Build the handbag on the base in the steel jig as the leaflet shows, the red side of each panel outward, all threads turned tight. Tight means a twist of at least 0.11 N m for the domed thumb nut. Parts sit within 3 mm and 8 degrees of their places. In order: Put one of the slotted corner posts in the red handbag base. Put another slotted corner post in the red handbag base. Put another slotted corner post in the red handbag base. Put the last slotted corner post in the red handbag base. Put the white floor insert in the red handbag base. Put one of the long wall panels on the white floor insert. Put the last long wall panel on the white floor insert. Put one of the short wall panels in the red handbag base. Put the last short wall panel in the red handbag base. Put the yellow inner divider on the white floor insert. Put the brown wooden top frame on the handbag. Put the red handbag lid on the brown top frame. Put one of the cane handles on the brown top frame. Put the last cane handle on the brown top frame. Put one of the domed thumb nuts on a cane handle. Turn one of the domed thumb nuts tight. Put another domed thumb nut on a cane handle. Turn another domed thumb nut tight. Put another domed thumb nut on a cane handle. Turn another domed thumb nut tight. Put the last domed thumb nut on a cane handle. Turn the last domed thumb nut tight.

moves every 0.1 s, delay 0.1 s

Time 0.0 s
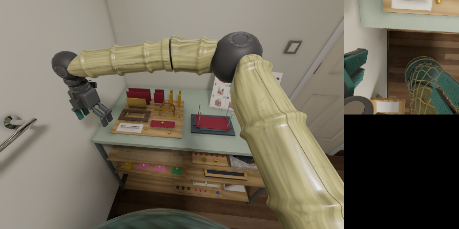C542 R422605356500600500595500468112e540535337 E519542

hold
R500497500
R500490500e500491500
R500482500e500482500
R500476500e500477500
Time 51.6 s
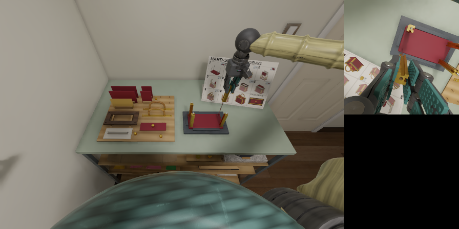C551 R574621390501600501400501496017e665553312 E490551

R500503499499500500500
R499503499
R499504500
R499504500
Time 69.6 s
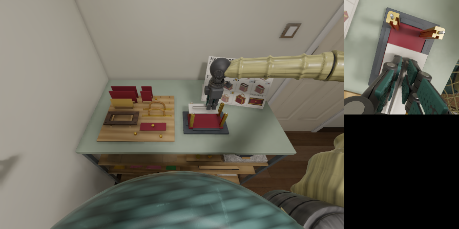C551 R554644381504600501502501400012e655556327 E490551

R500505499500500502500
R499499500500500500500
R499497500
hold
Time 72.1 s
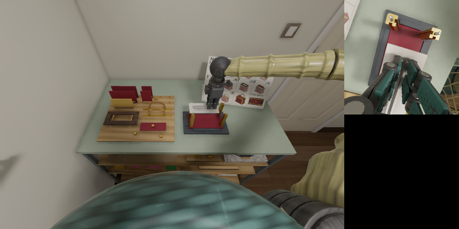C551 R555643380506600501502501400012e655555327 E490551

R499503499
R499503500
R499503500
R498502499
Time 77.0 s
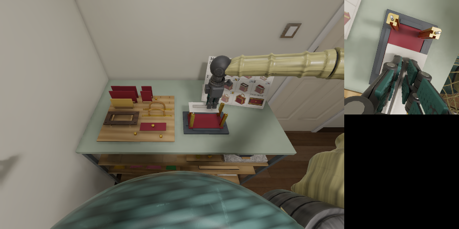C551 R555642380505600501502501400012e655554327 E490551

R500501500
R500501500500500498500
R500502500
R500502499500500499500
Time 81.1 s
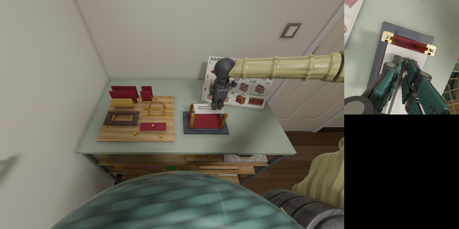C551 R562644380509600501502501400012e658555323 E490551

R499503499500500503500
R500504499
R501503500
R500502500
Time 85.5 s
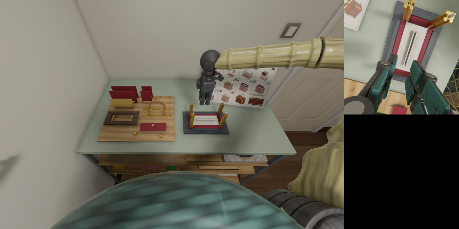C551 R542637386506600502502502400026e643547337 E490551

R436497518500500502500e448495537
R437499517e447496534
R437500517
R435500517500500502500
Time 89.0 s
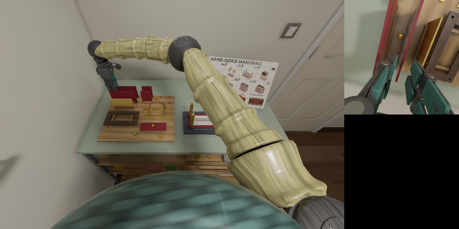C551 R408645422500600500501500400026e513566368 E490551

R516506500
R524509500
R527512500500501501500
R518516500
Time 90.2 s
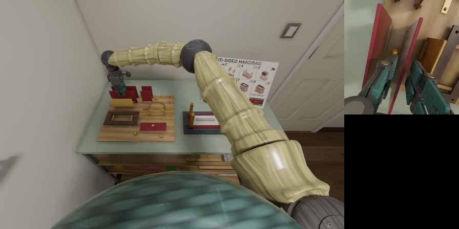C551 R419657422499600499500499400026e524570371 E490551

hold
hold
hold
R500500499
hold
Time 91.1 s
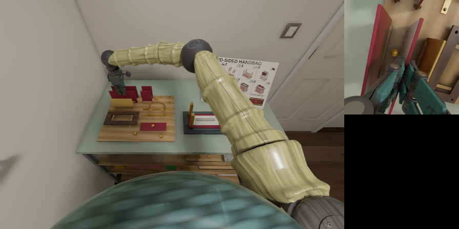C551 R419656422499600500500500400004e525569371 E490551

R504461498
R517456493
R532456488
R546465483
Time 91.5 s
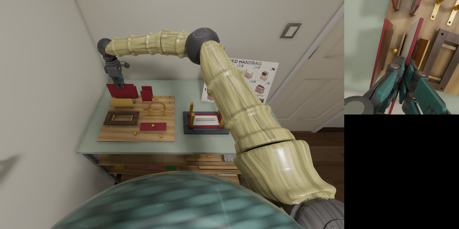C551 R423640421499600500500500400004e531559372 E490551

R555478479
R558486478499500499500
R559488477
R559488476
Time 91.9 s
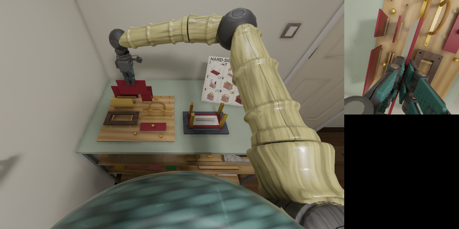C551 R445628413499600501500501400004e556547372 E490551

R559488477
R560489477
R560489477499500498500
R559488477
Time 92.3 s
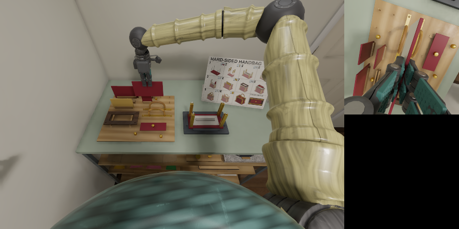C551 R471623402499600501501501400004e583540367 E490551

R559488477
R559488477
R560488477
R559488477e556502469
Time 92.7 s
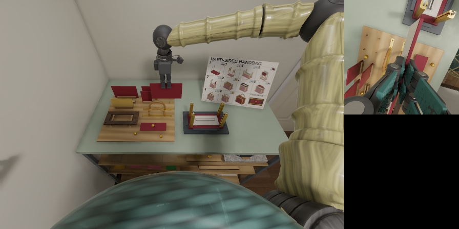C551 R497618392500600501501501400004e609536357 E490551

R559488476499500498500e555505467
R559489476
R558489477
R555490478
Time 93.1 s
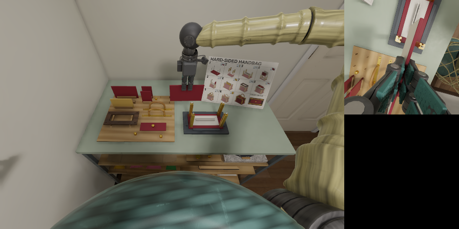C551 R523613382501600501501501400004e634538342 E490551

R551493480
R544503483
R535514486e528522474
R523520491
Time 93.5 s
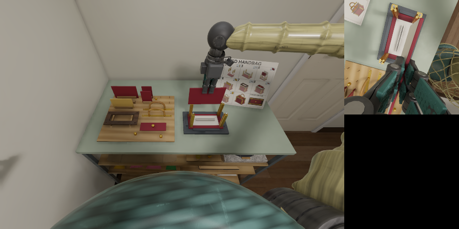C551 R545611374501600501501501400004e654543325 E490551

R513522495
R505518498
R501514499500499499500
R500510499
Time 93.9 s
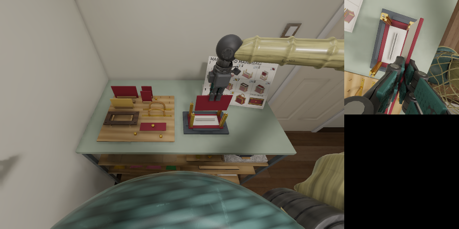C551 R552620371501600500501500400004e659550320 E490551

R500507499
R500505500
R499503500
hold
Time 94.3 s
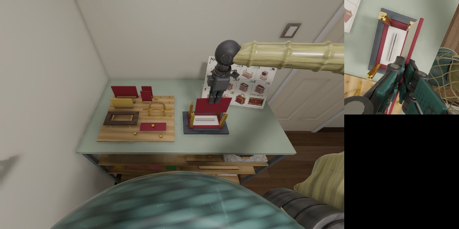C551 R552623371502600500502500400004e659551321 E490551

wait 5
R499500499
hold
hold
hold
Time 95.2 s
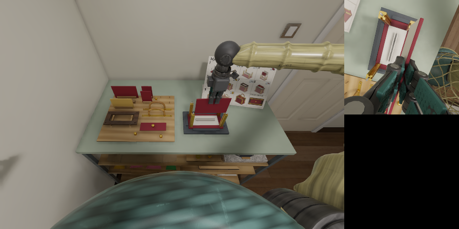C551 R552624371502600501502501400004e659551321 E490551

R499500499
R499501498499501500500
R499502497
R499503498
R500503499
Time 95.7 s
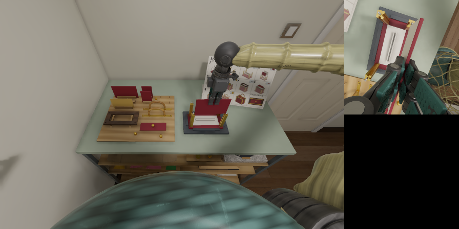C551 R552625370502600500501500400004e659551321 E490551

R500503499
R499503499
R497502500
R498501500500500501500
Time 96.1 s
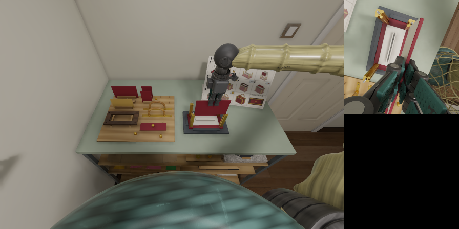C551 R552626370502600500501500400004e659551321 E490551

R501502500500500502500
R502503499500500503500
R502503499
hold
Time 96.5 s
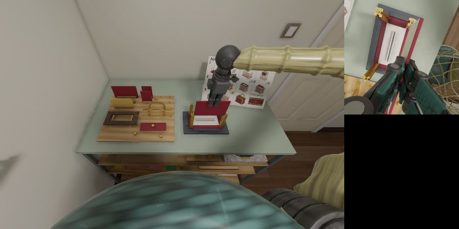C551 R552627370499600500501500400004e660553320 E490551

R499500500
hold
hold
hold
R500508500
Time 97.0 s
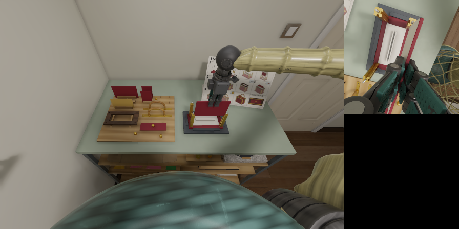C551 R552628370499600499501500400004e660553320 E490551

R499518500
R499525500
R499529500
R500531499
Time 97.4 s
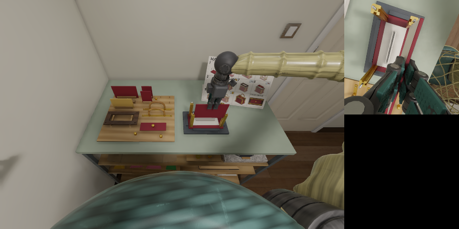C551 R552635370499600499501499400004e660555321 E490551

R500530499e500513504
R500527500
R500524500500499500500
R499517499
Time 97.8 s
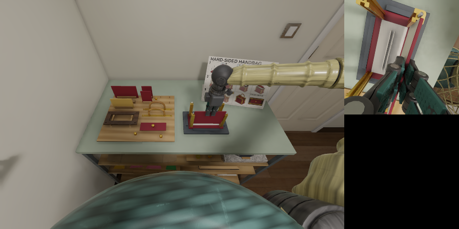C551 R552648370499600499501499400004e659559323 E490551

R499510499
R499504500
hold
hold
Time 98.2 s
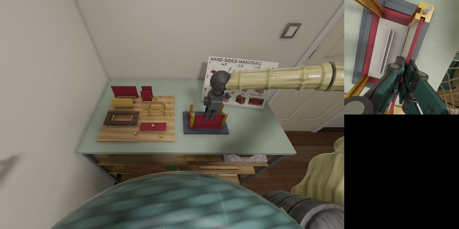C551 R552653370499600499502499400004e658561325 E490551

R500500500
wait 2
R499500500
R499500500500500500520
hold
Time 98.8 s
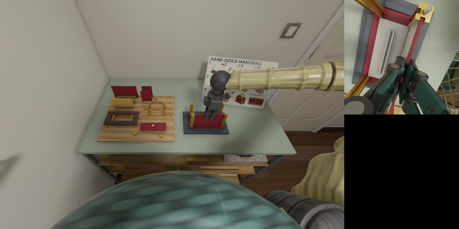C551 R552653370499600499502499400004e658561325 E490551

hold
hold
hold
hold
R499489500
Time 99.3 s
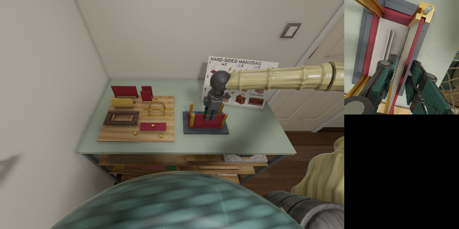C551 R552653370499600499502499400026e658561325 E490551

R497476500500501500500
R488464505501508500500
R477460512500517500500
R461473521500528499500
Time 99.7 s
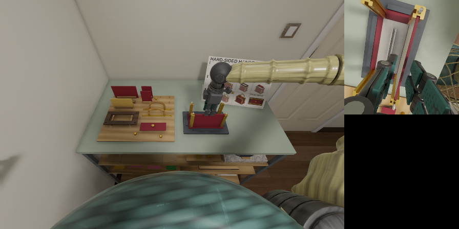C551 R549642372498600500493500400026e657557325 E490551

R448489528500537499500e454482545
R443497530500541500500
R444499530500542500500
R444498529500542500500
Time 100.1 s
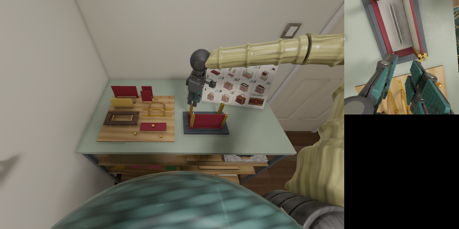C551 R527636383499600500441499419026e639548341 E490551

R443498529501541500500
R443499530501541500500e443493531
R443499530501541500500e443496528
R444499530501542500500
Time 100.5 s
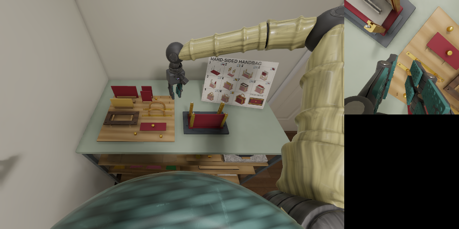C551 R503635397500600499405500470026e614543357 E490551

R444498530501542500500
R444499529501542500500
R444499529502541500500
R444499530502541500500
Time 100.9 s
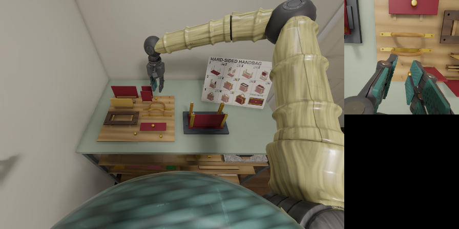C551 R478635409500600499406501533026e587541367 E490551

R444499530501542500500
R444499530501542500500
R445499530502541500500
R448499528502539500500
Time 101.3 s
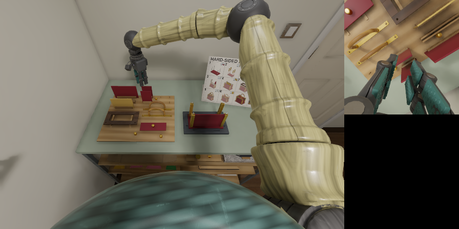C551 R453634422501600498443502582026e558542371 E490551

R452500526501536501500
R460508522502530501500
R470517517502523500500
R483520510501514500500
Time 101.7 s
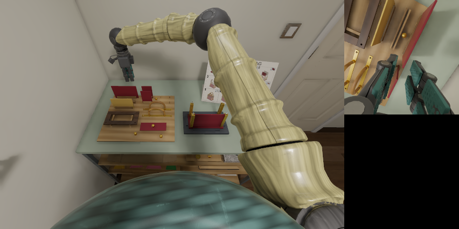C551 R433636433500600499490501600026e533547370 E490551

R494520505
R500515502501501500500
R501511500
R500507500
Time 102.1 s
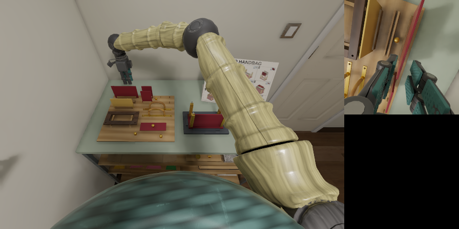C551 R430643435500600499499501600026e525554370 E490551

R500504500
hold
R501500500
R500500500
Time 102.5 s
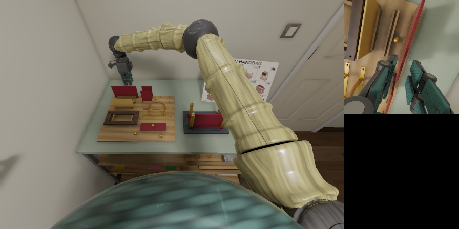C551 R430645435500600499499501600026e525555370 E490551

hold
R498500500
R493503500
R485506500
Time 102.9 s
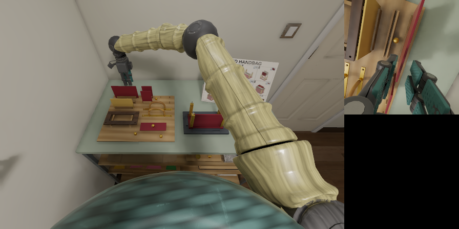C551 R430645435500600499499501600026e525555370 E490551

R477510500501501501500
R473513500
R482516499
R492519499
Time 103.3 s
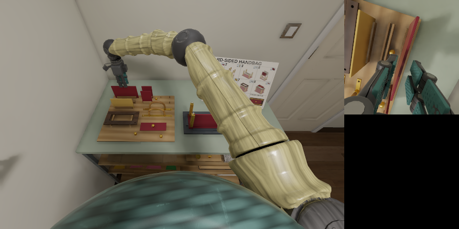C551 R420650435499600500500500600026e516561368 E490551

R499519500
R500515500
R500508500
hold
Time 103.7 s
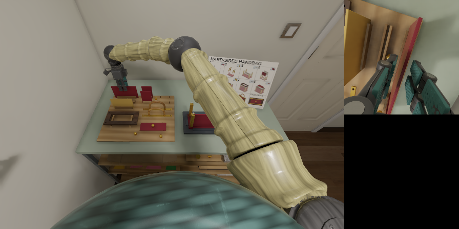C551 R419657435499600500500500600026e513566368 E490551

R500500500
R500500500500500500474
hold
hold
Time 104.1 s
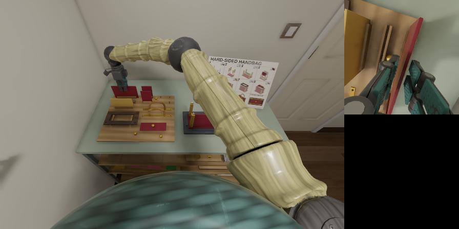C551 R419658435499600500500500600012e513566368 E490551

hold
hold
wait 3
R500489499
R500477499
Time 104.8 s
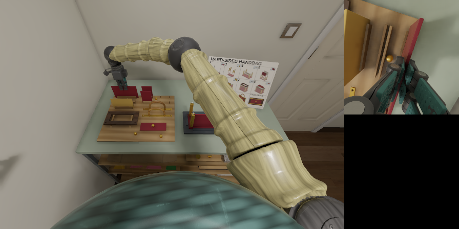C551 R419657435499600500500500600004e513566368 E490551

R501466500500499500500
R503459499500498500500
R510449497500493500500
R520444494500487499500
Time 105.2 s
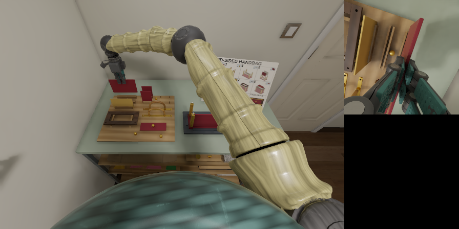C551 R420642434499600501497499600004e516558368 E490551

R534449489499478499500
R546461484499469499500
R555475482499463499500
R559486481498460499500
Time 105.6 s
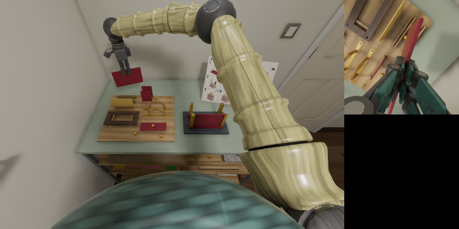C551 R436622429500600502460498591004e534541369 E490551

R560493479498459499500
R560496479499459499500e568497498
R561497479499459498500e567501495
R562497479498459498500
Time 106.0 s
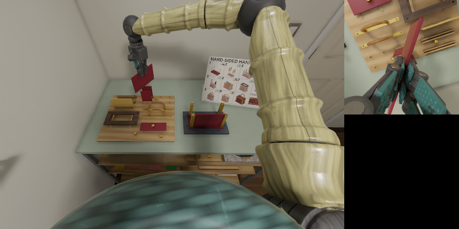C551 R462619420500600502414499551004e564536369 E490551

R561496479498459499500
R560497479498459499500
R560497479499459498500
R561497479499458498500
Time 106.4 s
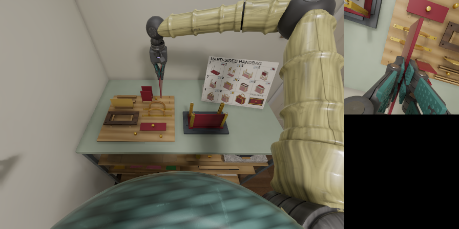C551 R489617411501600502400501491004e593536363 E490551

R560497479498458499500
R560497479498459499500e558513474
R560497479498459498500e557514471
R559497480498460498500e553514469
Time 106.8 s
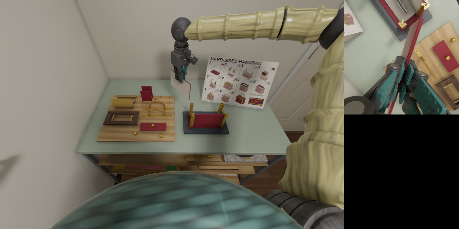C551 R515615402501600502425502434004e619540353 E490551

R557497480498462498500
R553498481498463499500
R548499483499467499500
R541502485499472499500
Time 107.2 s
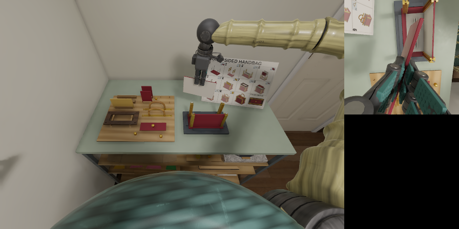C551 R539614394501600502472502404004e641545338 E490551

R530509489498479499500
R520515493499486499500
R511517497499492499500
R504514498500496499500
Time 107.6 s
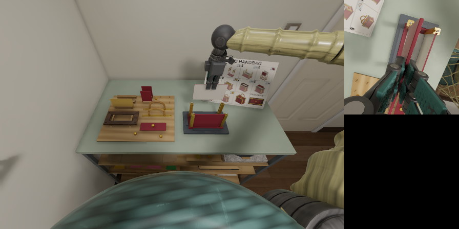C551 R551618390502600501500501400004e653550328 E490551

R501510499
R500507499
R500505499
R500503500
